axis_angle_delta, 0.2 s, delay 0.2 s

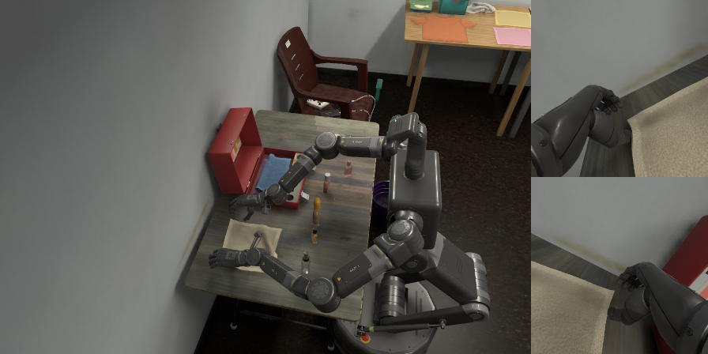R 713 -4 772, 37 16 -91, 93 -7 37, 47, tips 15 16 124, 21 78 125, 4 78 125, -13 79 121, -27 80 110. L 714 238 766, 37 -16 -91, -93 -6 -37, 47, tips 15 -16 124, 21 -78 125, 4 -78 125, -13 -78 122, -27 -81 109. Base. Camera 248 1167 2257, 19 -68 -71, -97 -23 -4

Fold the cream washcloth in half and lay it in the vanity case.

right position: -0.8 -0.6 3.2; rotation: -0.37 0.92 0.14 3.1; gripper: 4.7; thumb: 0.0 0.0 0.0; index: 0.0 0.0 0.0; middle: 0.0 0.0 0.1; ring: 0.0 0.0 0.0; little: 0.0 0.0 0.0
left position: -0.8 1.7 2.8; rotation: 0.27 0.96 -0.01 2.4; gripper: 4.8; thumb: 0.0 0.1 0.0; index: 0.0 0.0 0.0; middle: 0.0 0.0 0.0; ring: 0.0 0.0 -0.1; little: 0.0 0.1 0.0
